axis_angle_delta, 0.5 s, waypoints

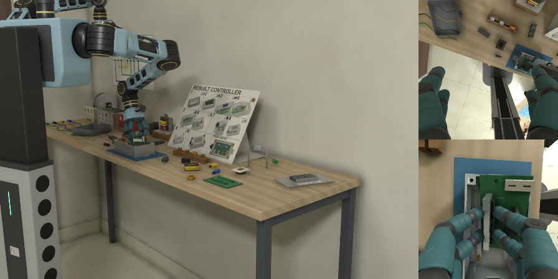R 374 -124 57, -15 -32 -94, -95 29 5, 7, tips 19 -11 131, 19 13 131, -19 13 131, -19 -11 131. L 474 141 416, 0 0 -100, 0 -100 0, 112, tips 19 66 131, 19 -66 131, -19 -66 131, -19 66 131. Base. Camera -1102 -1337 461, 84 50 -21, 51 -86 -1

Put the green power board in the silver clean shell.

right position: 0.5 -0.1 1.8; rotation: 0.59 -0.81 -0.03 10.8; gripper: 0.0; thumb: 0.0 1.0 -0.4; index: 0.0 -1.7 -0.7; middle: 0.0 -1.5 -0.7; ring: 0.0 1.5 -0.7
left position: 0.0 0.0 0.0; rotation: 0.59 -0.80 -0.06 0.1
base: 0.0 0.0 0.0
